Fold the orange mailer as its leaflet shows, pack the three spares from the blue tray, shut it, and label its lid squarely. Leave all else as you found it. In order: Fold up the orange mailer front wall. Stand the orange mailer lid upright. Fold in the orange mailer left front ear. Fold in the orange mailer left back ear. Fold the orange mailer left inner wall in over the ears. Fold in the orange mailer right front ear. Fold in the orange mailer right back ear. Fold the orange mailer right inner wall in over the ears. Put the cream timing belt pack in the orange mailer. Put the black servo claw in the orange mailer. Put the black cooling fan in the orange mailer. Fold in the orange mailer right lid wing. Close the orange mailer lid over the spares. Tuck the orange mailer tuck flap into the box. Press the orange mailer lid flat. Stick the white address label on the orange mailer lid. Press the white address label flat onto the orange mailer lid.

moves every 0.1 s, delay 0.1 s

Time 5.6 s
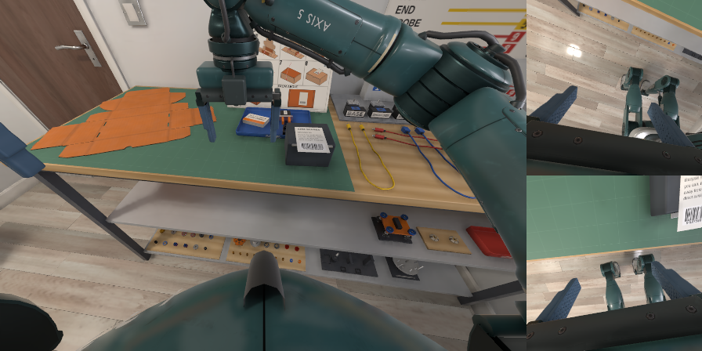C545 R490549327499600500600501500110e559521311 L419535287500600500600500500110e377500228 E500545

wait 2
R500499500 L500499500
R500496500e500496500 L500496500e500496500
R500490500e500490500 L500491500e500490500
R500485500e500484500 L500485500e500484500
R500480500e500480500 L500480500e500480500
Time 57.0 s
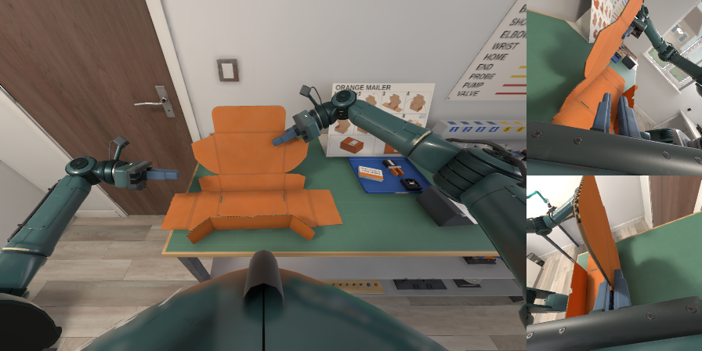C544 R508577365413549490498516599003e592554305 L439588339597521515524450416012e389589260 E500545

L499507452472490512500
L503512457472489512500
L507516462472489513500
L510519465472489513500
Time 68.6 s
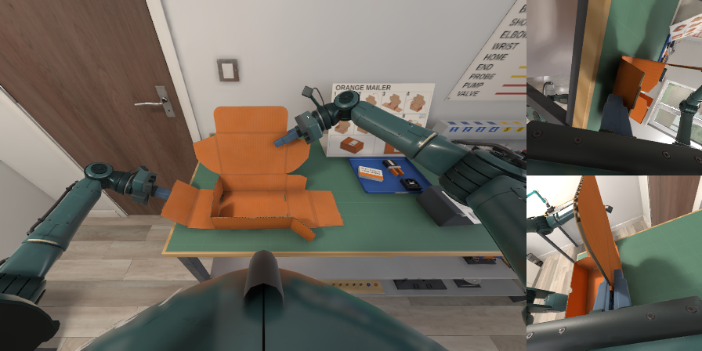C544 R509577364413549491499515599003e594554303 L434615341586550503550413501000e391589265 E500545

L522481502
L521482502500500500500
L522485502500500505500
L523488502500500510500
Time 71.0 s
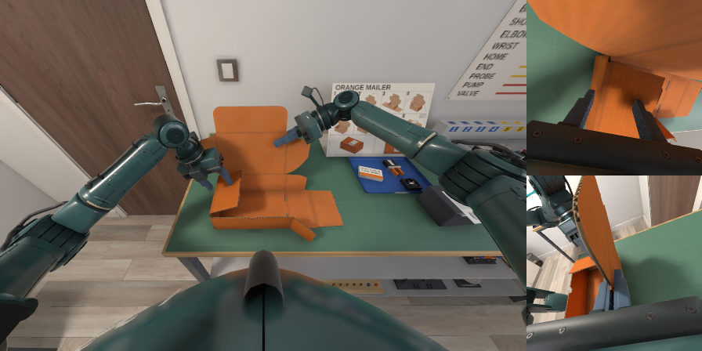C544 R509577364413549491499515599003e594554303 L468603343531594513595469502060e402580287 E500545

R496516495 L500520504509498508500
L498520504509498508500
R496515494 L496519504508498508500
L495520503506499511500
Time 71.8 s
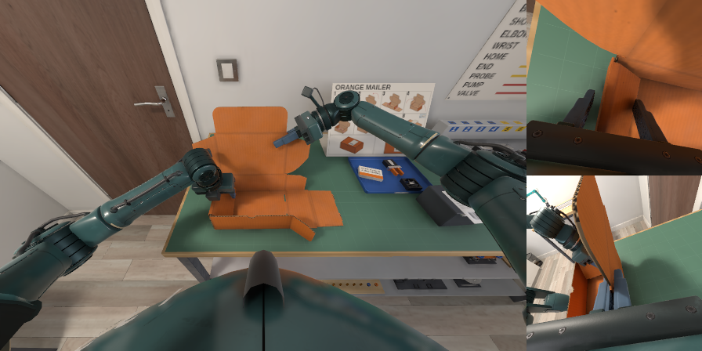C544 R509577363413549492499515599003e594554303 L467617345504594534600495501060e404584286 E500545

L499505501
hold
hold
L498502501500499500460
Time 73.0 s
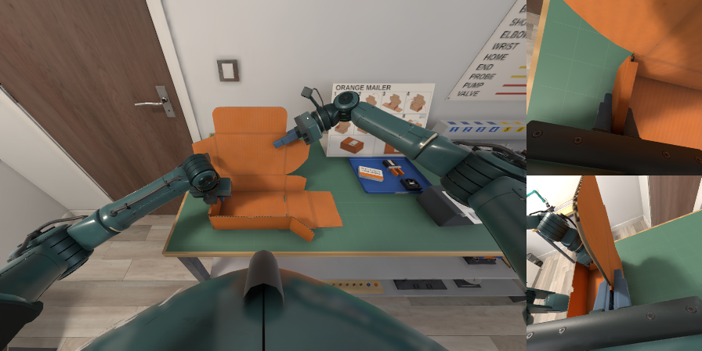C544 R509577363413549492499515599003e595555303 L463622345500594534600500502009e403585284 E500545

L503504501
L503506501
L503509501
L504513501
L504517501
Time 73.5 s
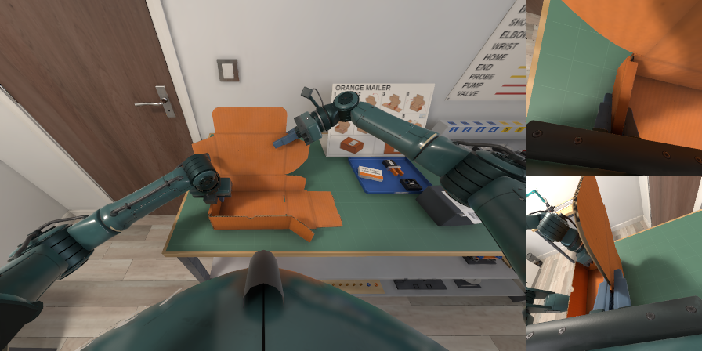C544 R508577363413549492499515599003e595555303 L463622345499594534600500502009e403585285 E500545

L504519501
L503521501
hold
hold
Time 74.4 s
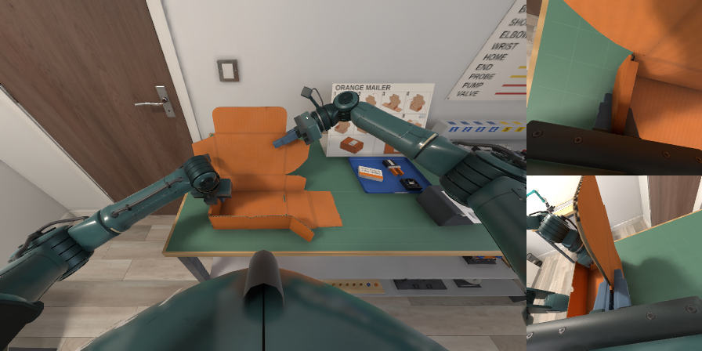C544 R508577363413549492499515599003e594555304 L463622345499594535600500501009e403585284 E500545

R500502502500500500515
R500503503499500500509 L502517500
R500502503 L500514500
R505498502497498499500 L500513500499500500500
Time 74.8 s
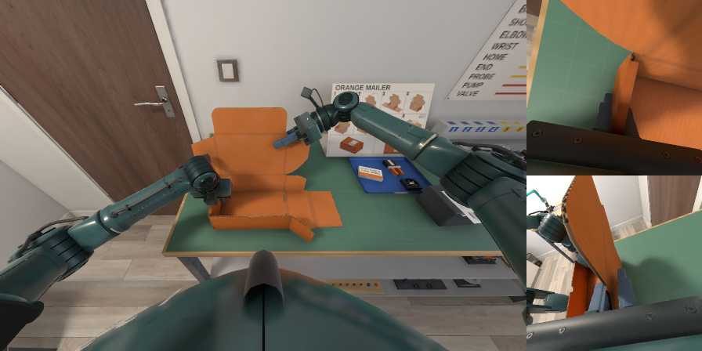C544 R508577363413549492499515599012e594555303 L463622345499594535600500501009e403585284 E500545

R513493503
R525486506
R538479507
R541478506499501500500e516486493
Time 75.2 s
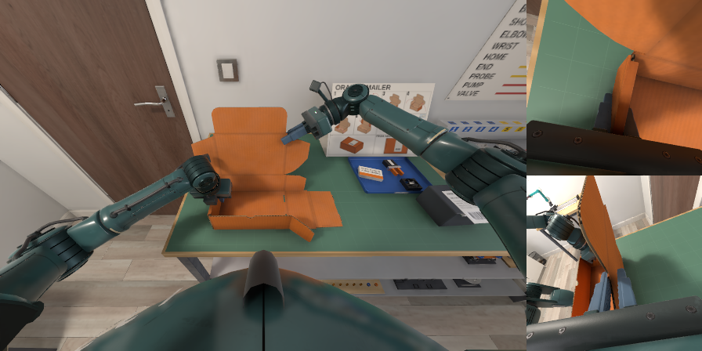C544 R517572364414550489498517598012e596553303 L463622345499594534600500501009e403585284 E500545

R536483503498501500500e515487492
R528492493495503499500
R521502481491507497500
R518510469487511496500
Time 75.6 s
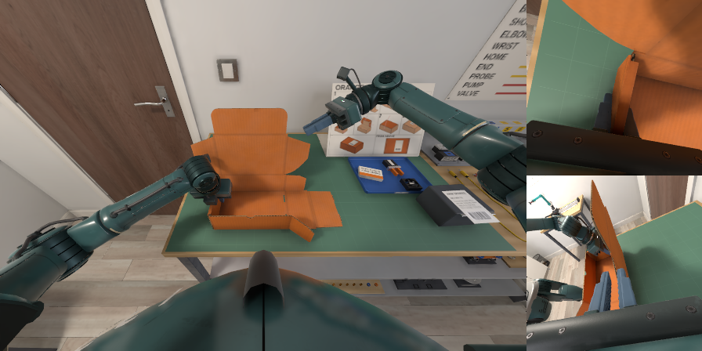C544 R530566363414550490501521598012e603548299 L463623345499594534600500501009e403585284 E500545

R517515459483514495500
R518517454481516495500
R518518453480516495500e534493455
R515521454480516495500e529491455
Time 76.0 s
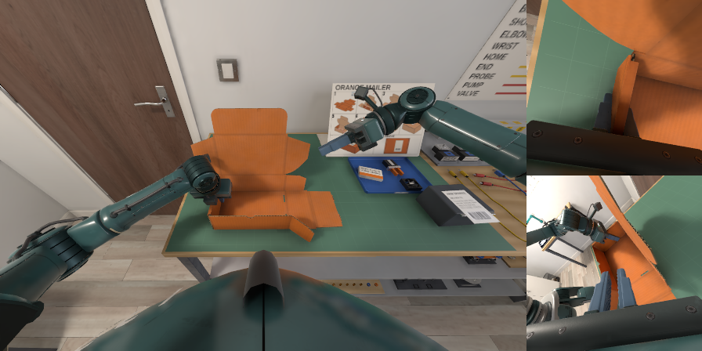C544 R539572344416555497526545586012e620549282 L462623345499594534600500501009e402585284 E500545

R511525454479517494500
R505530455477519493500
R498534458476520494500
R494536461475520494500
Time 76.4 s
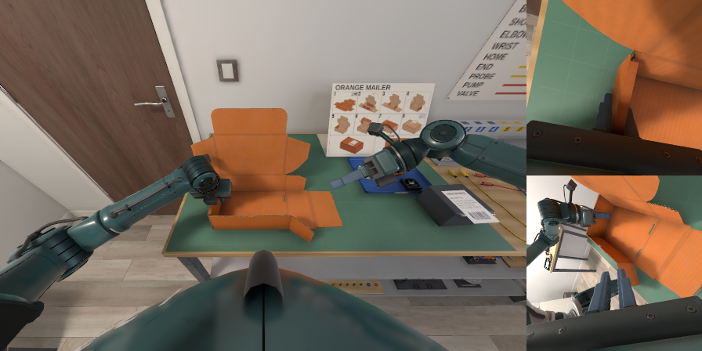C544 R543582325421561500548563561012e630546264 L462623345499594534600500501009e402585284 E500545

R493537461475520493500
R492538463477519493500
R490538467479518494500
R487540479485512496500
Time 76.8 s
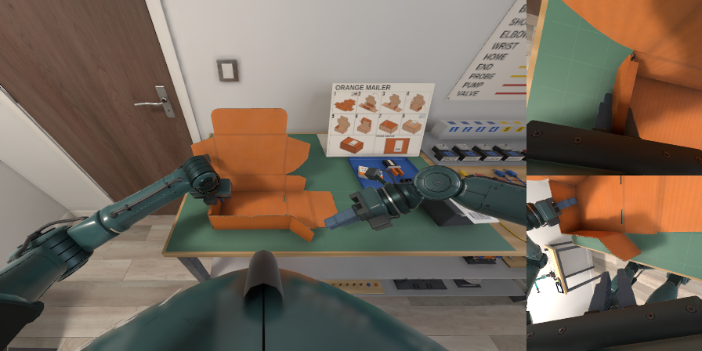C544 R540600306428569500569572514012e633546256 L463623345499594534600500501009e402585284 E500545

R484543493492505498500e493513520
R485537503
R489526508
R496516515
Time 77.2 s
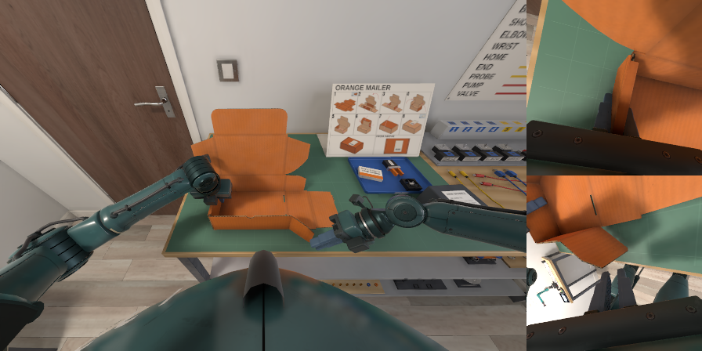C544 R534617303429571498571571500012e630551262 L463623345499594534600500501009e403585284 E500545

R502507525
R504503532
R503504535
R500503534
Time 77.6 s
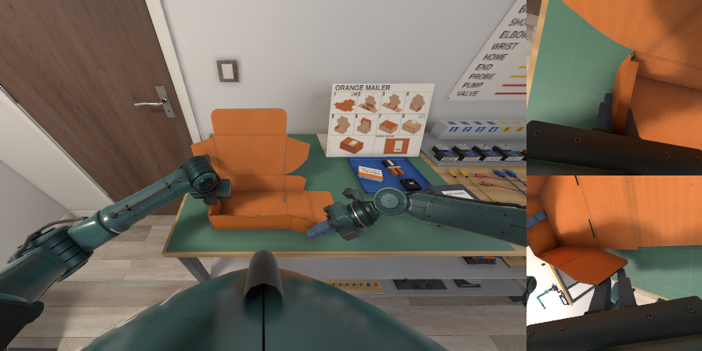C544 R534620314429571498571571501012e627554268 L462623345499594534600500501009e403585284 E500545

R496503534
R489504531
R482504528e483504525
R476503522
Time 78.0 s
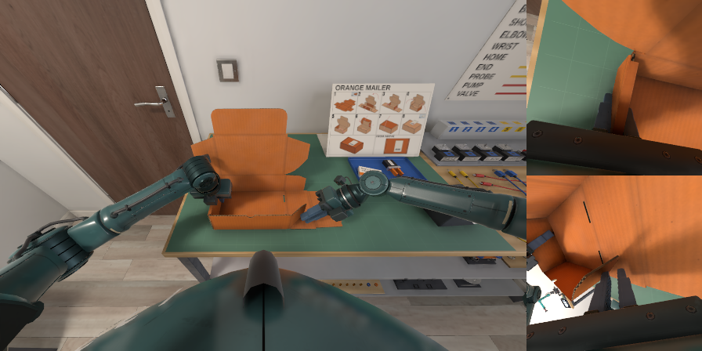C544 R531621327429571498571571501012e622558277 L462623345499594534600500501009e403585284 E500545

R472502516
R470502507
R469501499
R471500491
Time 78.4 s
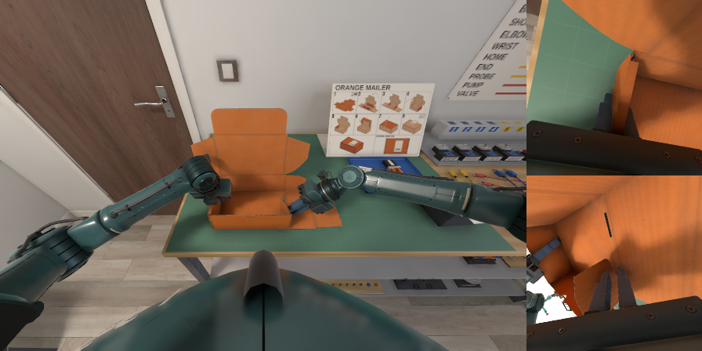C544 R520621332430571498571571501011e614560286 L462623345499594534600500501009e403585284 E500545

R475500484
R484501486
hold
R499501500
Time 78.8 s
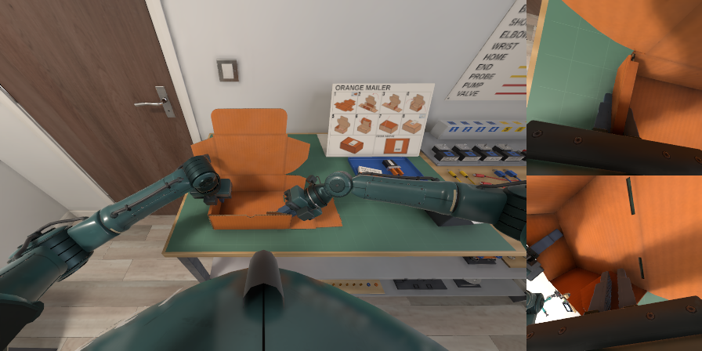C544 R510621326430571499571570501011e610560290 L462623345499594534600500501009e403585284 E500545

hold
hold
R502500518502502500500e497497504
R506499536503504500500
R516497543504504502500
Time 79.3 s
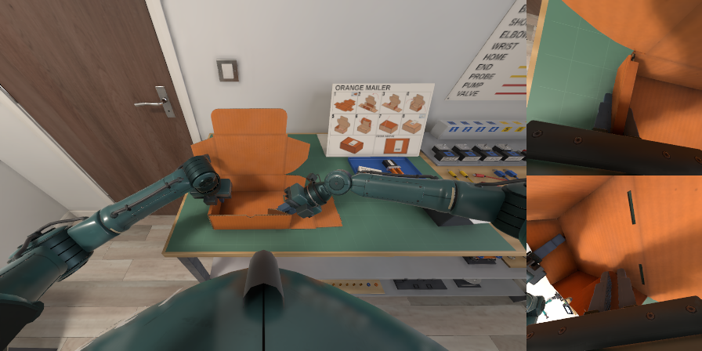C544 R510621331429571502571571501012e610560290 L462623345499594534600500501009e403585284 E500545

R527497540504504504500
R541497529503503506500
R550496516501502507500
R554496510501502508500
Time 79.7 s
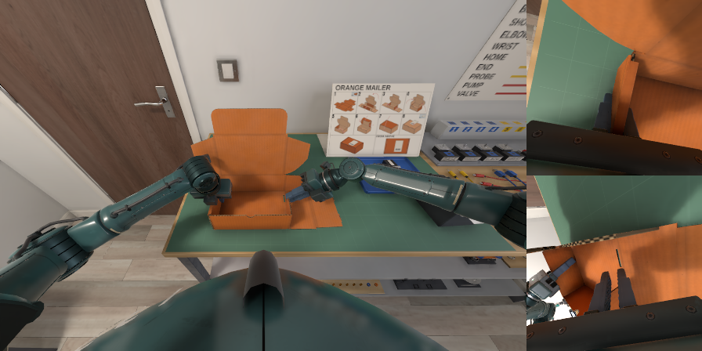C544 R522619345426567508567574501012e612562287 L463623345499594534600500501009e403585284 E500545

R551497512501501509500e515502480
R540498525500500508500
R526498539499499506500
R510500542498498503500
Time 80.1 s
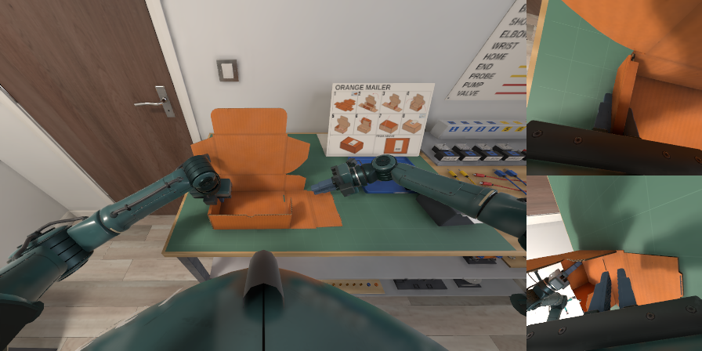C544 R545616354417556510556583500012e617564280 L462622345499594534600500501009e402585284 E500545

R498500538499498502500
R485500525
R476501511
R473502499501503499500
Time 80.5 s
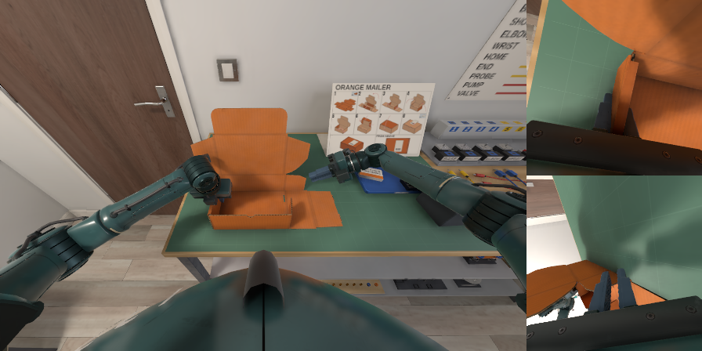C544 R543616366415553507553585501012e605567291 L463622345499594534600500501009e403585284 E500545

R475502491503505499500e511499490
R485503482505509499500e524496479
R493503477508513498500
R494505473509513493500
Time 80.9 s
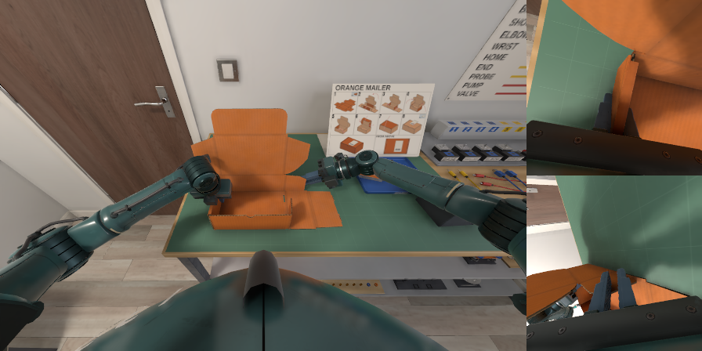C544 R534617362417554516554584500012e609567287 L463623345499594534600500501009e403585284 E500545

R490507472507511487500
R483510474503505483500
R479513477498498479500
R480508486497496475500
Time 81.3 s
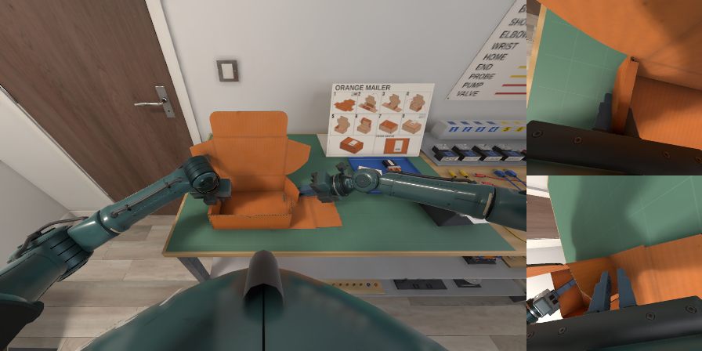C544 R530618351431564534568574500012e618557282 L462623345499594534600500501009e402585284 E500545

R477508490496497472500
R474507496497498473500e458484540
R473503503499499476500e452486538
R474501511503501482500e455491530
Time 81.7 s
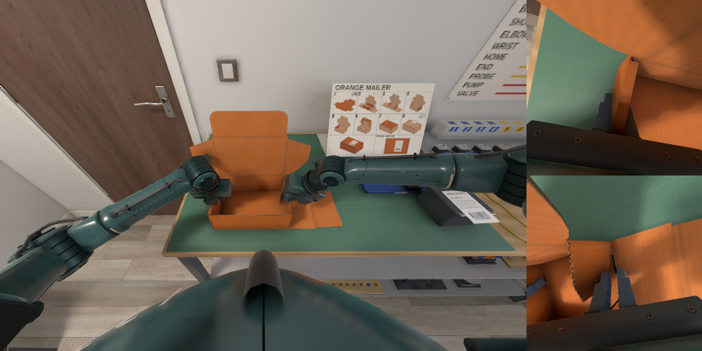C544 R520621346459587529591542501011e605547297 L462623345499594534600500501009e403585284 E500545

R474501518507503490500
R481501517507502497500
R491501509
R498500504501500500500
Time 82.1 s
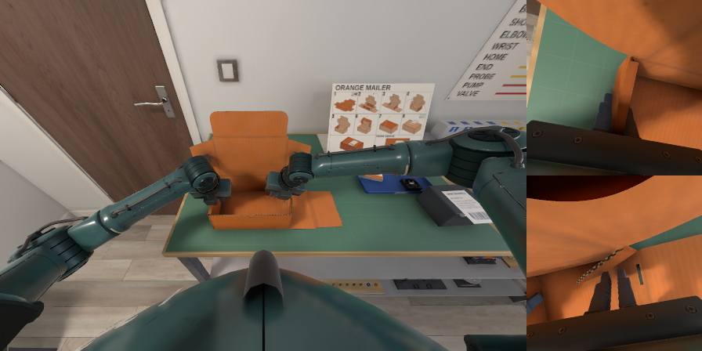C544 R510621351476590537597526501011e590545307 L463623345499594534600500501009e403585284 E500545

hold
R500499495497499500500
R502495484491498500500
R503488480488497501500
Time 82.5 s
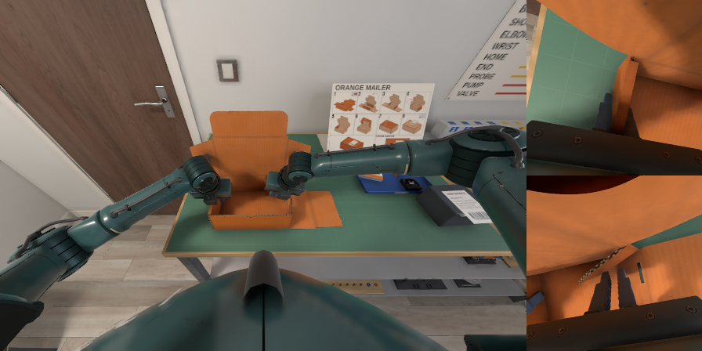C544 R510620349476591534597526501011e589545307 L462623345499594534600500501009e403585284 E500545

R503480485489497503500
R503471489490497504500
R504462492490497505500e513483493 Le501504497
R511464494491497506500
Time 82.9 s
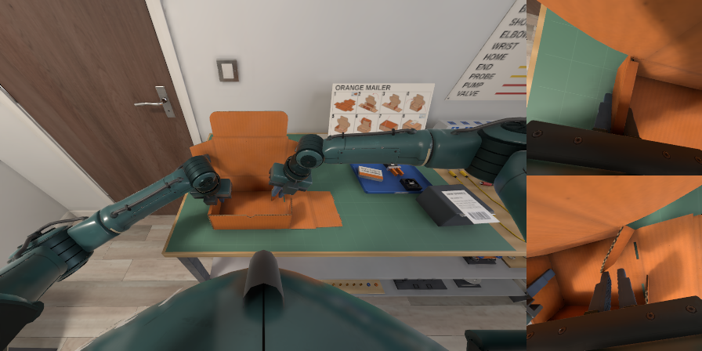C544 R511609342470594518595530501012e594541305 L462623345499594534600500501009e403585284 E500545

R523474498492497507500
R536485502494498508500
R546492505496498509500
R551495505497498509500
